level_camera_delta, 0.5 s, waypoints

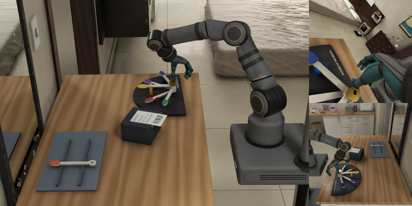R 78 941 1815, 0 100 1, 94 0 35, 36, tips 13 17 104, 20 65 105, 5 65 105. Base. Camera 1852, -2 50 86, 100 3 0

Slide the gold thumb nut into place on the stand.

R494505493499498500515t491486496i500500501m500501500 B500500500
